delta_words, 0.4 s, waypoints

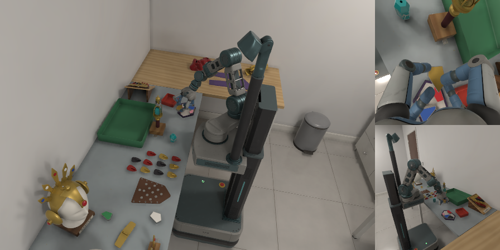R 42 1159 1492, -45 88 -14, -29 1 96, 49, tips 0 -33 158, 21 0 125, 0 35 158, -21 0 125. Base. Camera 2034, 5 66 75, 100 -8 0

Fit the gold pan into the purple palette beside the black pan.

R right 31 down 37 away 121 ccw 3 close 15t500510497i500500500m500484494r500500500 B500500500
